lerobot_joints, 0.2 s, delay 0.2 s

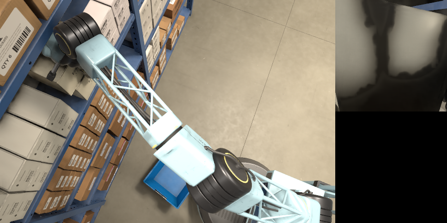R joints -11 46 -51 49 49 65 -25, 1014 -136 1426, 56 -2 -83, 83 -3 56, 152, tips 0 -109 165, 30 107 168, 0 107 168, -30 107 168. Torso joints 600. Camera 547 90 2203, 10 -24 -97, -92 -39 1
{"j1.pos": -10.9, "j2.pos": 46.1, "j3.pos": -50.9, "j4.pos": 48.7, "j5.pos": 48.5, "j6.pos": 65.5, "j7.pos": -25.4, "grip.pos": 100, "thumb_x.pos": 0.0, "thumb_y.pos": -108.8, "thumb_z.pos": 165.1, "index_x.pos": 30.3, "index_y.pos": 107.1, "index_z.pos": 167.7, "middle_x.pos": 0.0, "middle_y.pos": 107.1, "middle_z.pos": 167.7, "ring_x.pos": -30.3, "ring_y.pos": 107.1, "ring_z.pos": 167.7, "t1.pos": 600.1}

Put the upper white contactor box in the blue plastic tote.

{"j1.pos": -11.2, "j2.pos": 46.1, "j3.pos": -51.2, "j4.pos": 48.9, "j5.pos": 47.9, "j6.pos": 66.1, "j7.pos": -25.2, "grip.pos": 100, "thumb_x.pos": 0.0, "thumb_y.pos": -109.3, "thumb_z.pos": 165.1, "index_x.pos": 30.3, "index_y.pos": 107.2, "index_z.pos": 167.5, "middle_x.pos": 0.0, "middle_y.pos": 107.2, "middle_z.pos": 167.5, "ring_x.pos": -30.3, "ring_y.pos": 107.1, "ring_z.pos": 167.5, "t1.pos": 600.1}
